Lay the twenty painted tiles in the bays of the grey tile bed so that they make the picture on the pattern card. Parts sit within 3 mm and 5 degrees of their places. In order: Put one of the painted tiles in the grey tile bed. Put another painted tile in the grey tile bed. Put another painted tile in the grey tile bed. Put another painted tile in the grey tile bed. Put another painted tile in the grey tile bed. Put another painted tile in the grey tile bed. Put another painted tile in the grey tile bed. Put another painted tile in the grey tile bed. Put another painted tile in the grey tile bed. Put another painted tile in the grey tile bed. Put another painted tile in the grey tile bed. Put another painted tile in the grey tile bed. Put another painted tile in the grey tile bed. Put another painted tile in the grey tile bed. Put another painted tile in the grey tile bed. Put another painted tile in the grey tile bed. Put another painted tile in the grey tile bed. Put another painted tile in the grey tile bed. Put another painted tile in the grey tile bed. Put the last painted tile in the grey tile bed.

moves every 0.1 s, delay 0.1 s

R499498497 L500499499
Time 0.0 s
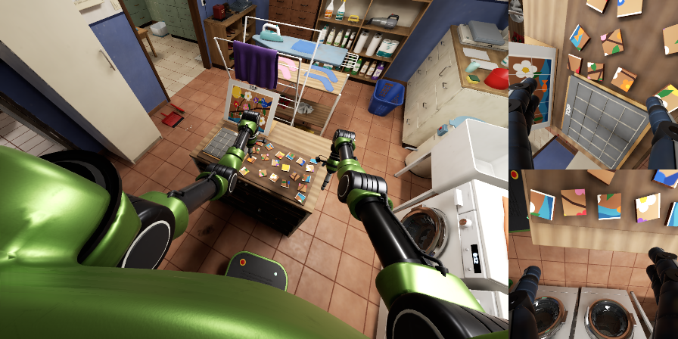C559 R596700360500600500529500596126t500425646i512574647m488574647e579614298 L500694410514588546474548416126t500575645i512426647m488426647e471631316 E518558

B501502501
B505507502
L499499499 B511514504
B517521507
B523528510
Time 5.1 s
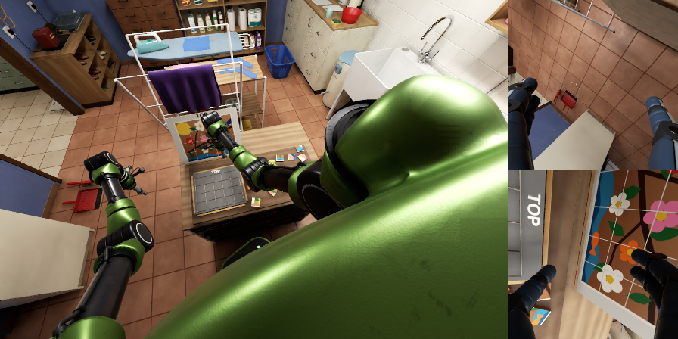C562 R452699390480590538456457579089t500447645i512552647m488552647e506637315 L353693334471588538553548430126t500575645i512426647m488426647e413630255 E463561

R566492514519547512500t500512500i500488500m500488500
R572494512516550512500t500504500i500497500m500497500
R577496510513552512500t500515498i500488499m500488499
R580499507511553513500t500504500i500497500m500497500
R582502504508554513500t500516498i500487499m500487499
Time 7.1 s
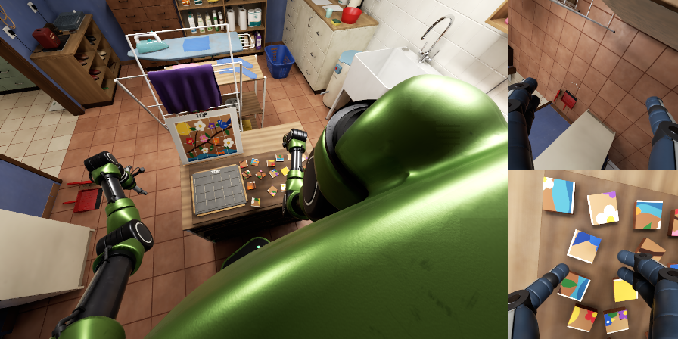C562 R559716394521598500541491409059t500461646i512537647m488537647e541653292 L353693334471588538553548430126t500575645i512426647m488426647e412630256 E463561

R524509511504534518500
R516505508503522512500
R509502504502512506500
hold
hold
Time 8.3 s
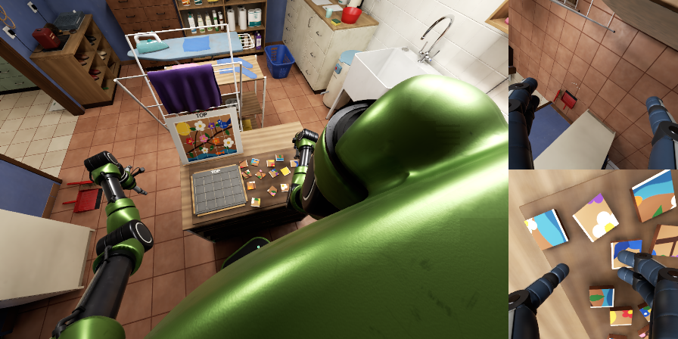C562 R566719398500600500504500400059t500461646i512537647m488537647e545651297 L353693334471588538553548430126t500575645i512426647m488426647e412630256 E463561

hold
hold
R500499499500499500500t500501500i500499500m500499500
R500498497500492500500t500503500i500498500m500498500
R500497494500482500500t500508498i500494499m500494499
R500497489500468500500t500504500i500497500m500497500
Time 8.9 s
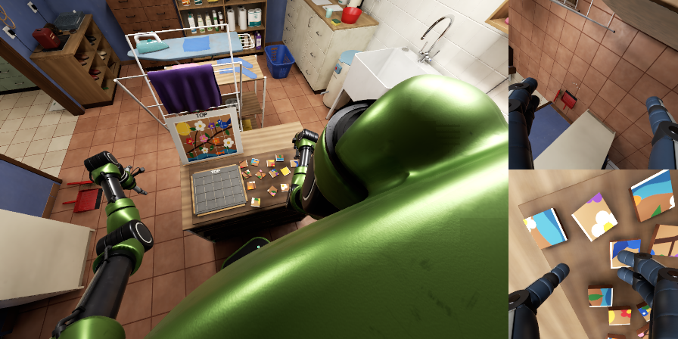C562 R566719397500600500506500400058t500462646i512537647m488537647e545651297 L353693334471588538553548430126t500575645i512426647m488426647e412630256 E463561

R499498486500457500500t500499500i500500501m500500501
R499499484501448501500i500502501m500502501
R499499484501443501500i500501500m500501500
R500499483501441501500
R499499483500441501500
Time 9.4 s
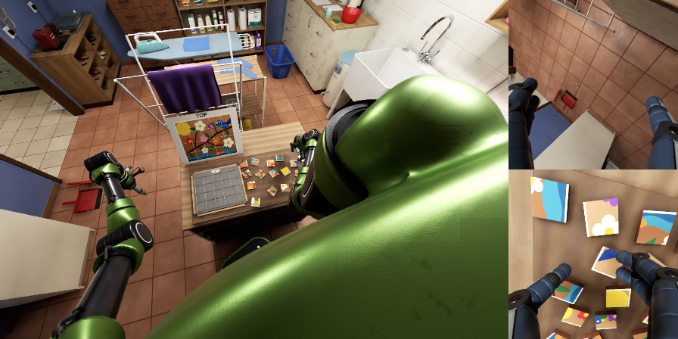C562 R566719392501600500560499420054t500464645i512535647m488535647e548651297 L353693334471588538553548430126t500575645i512426647m488426647e412630256 E463561

R499500483500442501500
R499501483500445501500
R500503486500453501500
R499504488499464500500
R499502493499478500500
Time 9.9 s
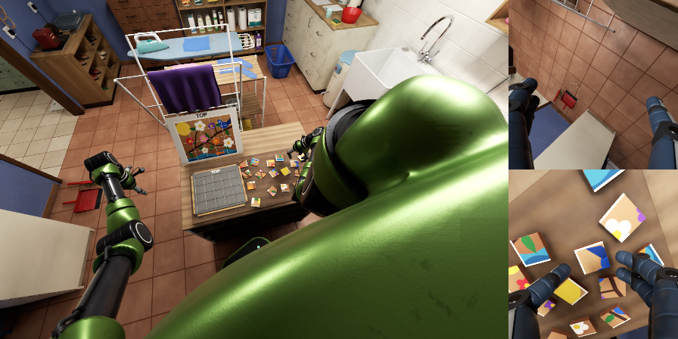C562 R565720386500600501599500487054t500464645i512535647m488535647e551648304 L353693334471588538553548430126t500575645i512426647m488426647e412630256 E463561

R499501495499489500500
hold
hold
hold
R499510499500501499500
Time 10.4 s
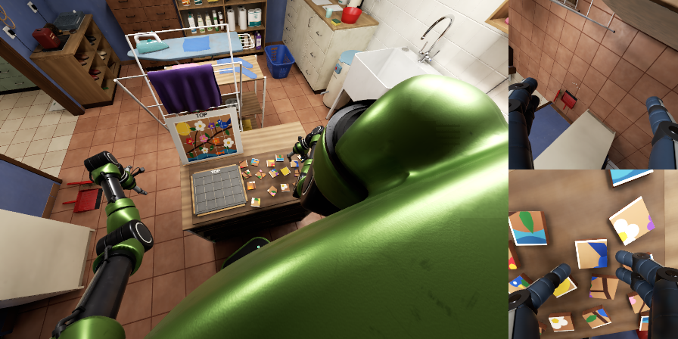C562 R565721384499600500600501507054t500464645i512535647m488535647e552647306 L353693334471588538553548430126t500575645i512426647m488426647e412630256 E463561

R499521499500502499500
R498527499
R499524499500502500500
R499518499
R500512499
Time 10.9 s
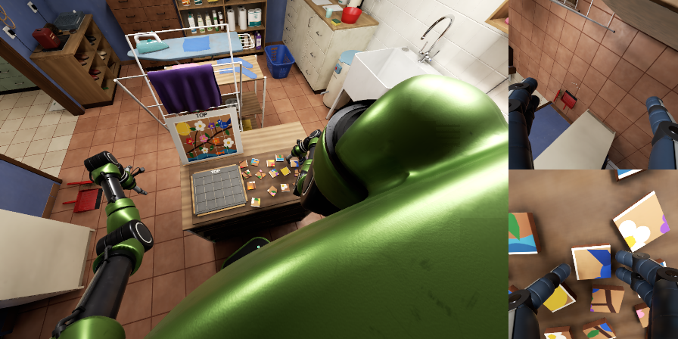C562 R565729384500600500600500505054t500464645i512535647m488535647e553646308 L353693334471588538553548430126t500575645i512426647m488426647e412630256 E463561

hold
R500502498
Ri500501500m500501500
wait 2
R500499498t500505500i500495500m500495500
R500498498
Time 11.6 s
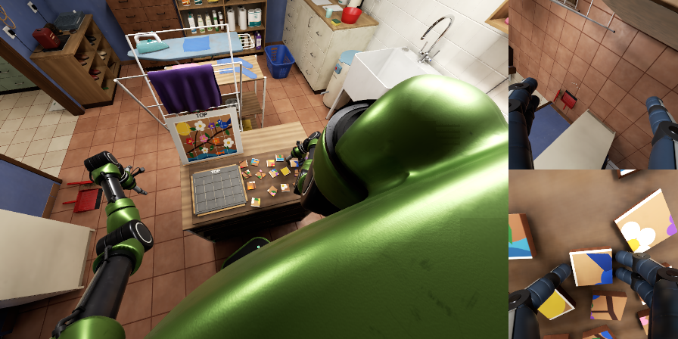C562 R565731385500600500600500504054t500464645i512535646m488535646e553646309 L353693334471588538553548430126t500575645i512426647m488426647e412630256 E463561

hold
Rt500505500i500495500m500495500
R500498499t500499500i500495500m500495500
R500496499t500501500i500499500m500499500
R500490499t500505499i500497499m500497499
R499481499501498500500t500510498i500496499m500496499
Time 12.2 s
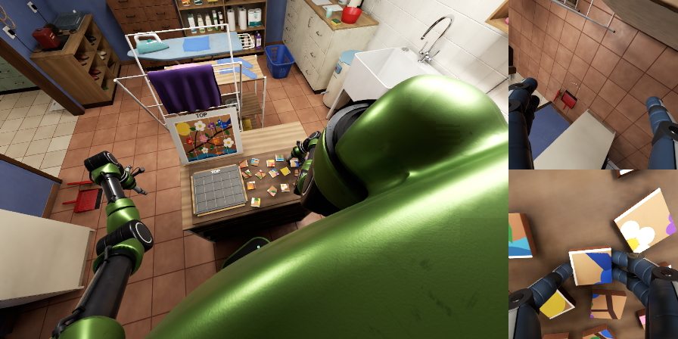C562 R565730384500600500600500504046t500467646i512530647m488530647e553646309 L353693334471588538553548430126t500575645i512426647m488426647e412630256 E463561

R494471497505491498500t500510498i500495499m500495499
R487464495511482495500t500510498i500493499m500493499
R477466491515469492500t500509498
R470471490517458489500
R464479488517450487500
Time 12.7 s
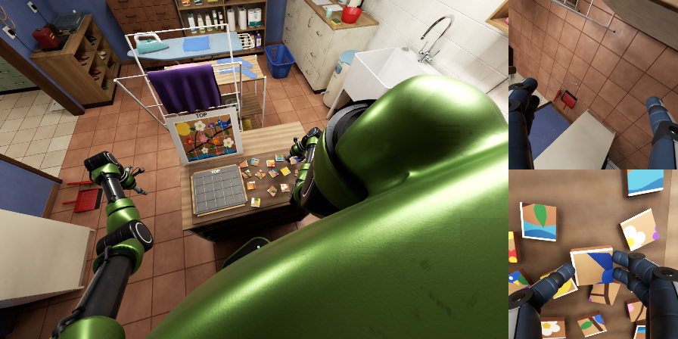C562 R561719383504599513596492526044t500469645i512530647m488530647e549649301 L353693334471588538553548430126t500575645i512426647m488426647e412630256 E463561

R462486489517446485500
R461491488515444485500
R461493489512444484500
R460495489507444484500
R460497490503445484500
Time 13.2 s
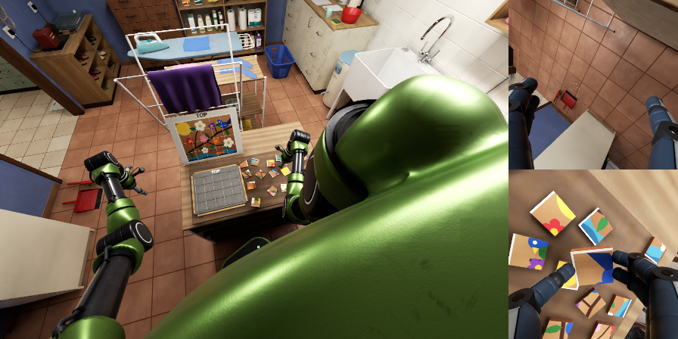C562 R545714380504592539548464580044t500469645i512530647m488530647e541653287 L353693334471588538553548430126t500575645i512426647m488426647e412630256 E463561

R461499490501445484500
R461499490500445484500
R461500490499445484500
R461500490498445484500
R461501491497445484500
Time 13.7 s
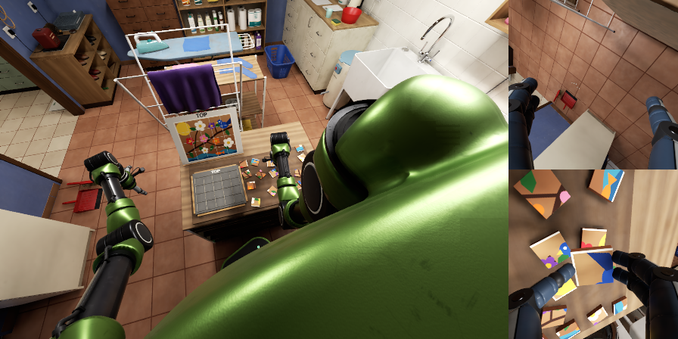C562 R529714376494592539469461587044t500469645i512530647m488530647e538654283 L353693334471588538553548430126t500575645i512426647m488426647e412630256 E463561

R461502491497444484500
R460503492493443484500
R460505492490443484500
R460506492486443484500
R460507492485443484500
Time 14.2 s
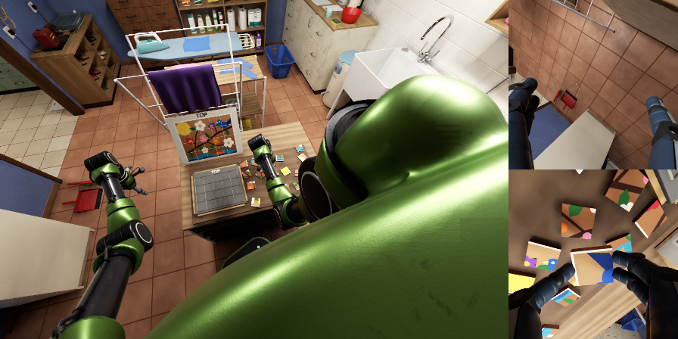C562 R513715373489597524409481538044t500469645i512530647m488530647e534654285 L353693334471588538553548430126t500575645i512426647m488426647e412630256 E463561

R460506492485442485500
R460506492487441487500
R461504491491441491500
R461502491496441495500
R461500490499442499500
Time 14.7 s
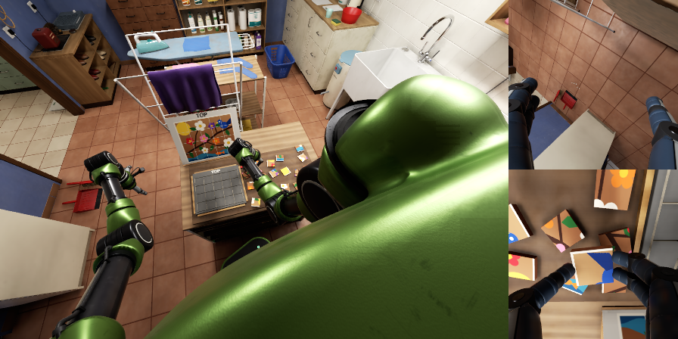C562 R496718369499600500409499459044t500470645i512530647m488530647e528652289 L353693334471588538553548430126t500575645i512426647m488426647e412630256 E463561

R461499489500442500500
R461499490500442501500
R461500490501442501500
R462502491501443502500
R464504491501446502500
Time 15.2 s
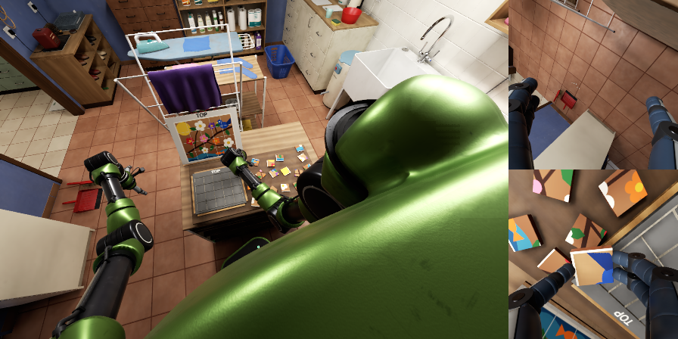C562 R480719365501600499469500405044t500470645i512530647m488530647e529654283 L353693334471588538553548430126t500575645i512426647m488426647e412630256 E463561

R470507493501455502500
R477508494501465501500
R487507496500479501500
hold
hold
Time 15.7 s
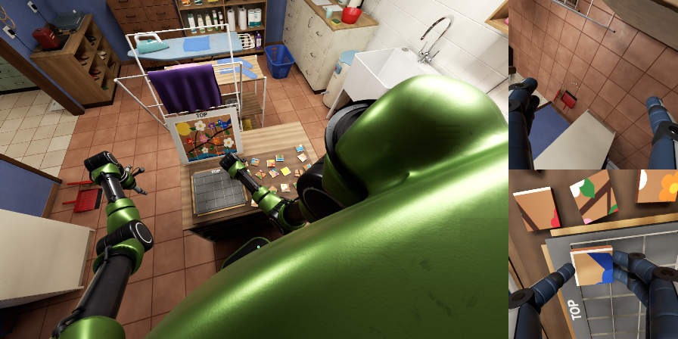C562 R470722363501600500523500403044t500470645i512530647m488530647e530654281 L353693334471588538553548430126t500575645i512426647m488426647e412630256 E463561

R500499499500499501500
hold
hold
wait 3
R502500500
hold
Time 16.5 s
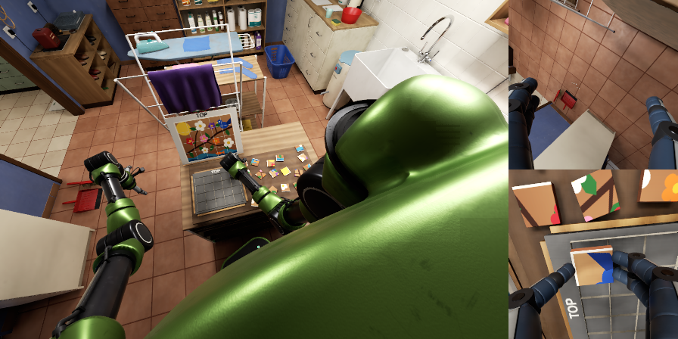C562 R469722363500600500524500403044t500470645i512530647m488530647e531654281 L353693334471588538553548430126t500575645i512426647m488426647e412630256 E463561

hold
R501499499
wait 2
R500506500499500499500
R499513501
R499515501498500499500
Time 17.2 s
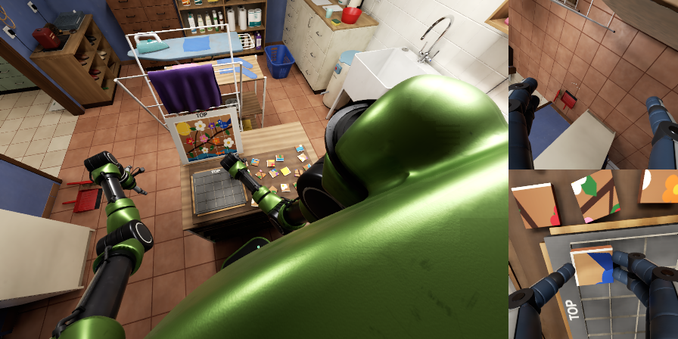C562 R470723363500600499524499403044t500470645i512530647m488530647e531654281 L353693334471588538553548430126t500575645i512426647m488426647e412630256 E463561

R500512501499500499500
hold
hold
hold
hold
R501500499500501500500t500504499i500496499m500496499
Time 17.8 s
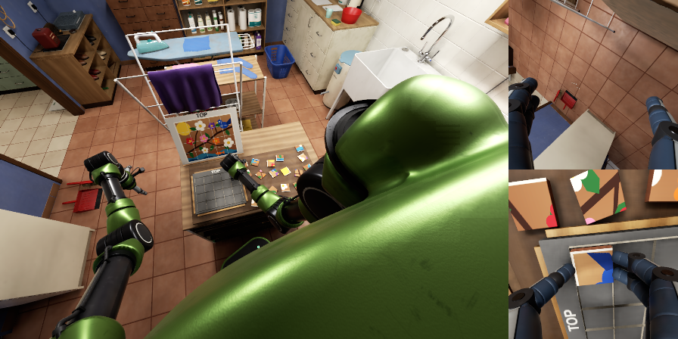C562 R469727364501600498524498403044t500470645i512530647m488530647e529654283 L353693334471588538553548430126t500575645i512426647m488426647e412630256 E463561

Rt500501500i500499500m500499500
Rt500499500i500502500m500502500
R500498499t500497500i500503500m500503500
R500491499t500496500i500504500m500504500
R502484499t500494500i500506500m500506500
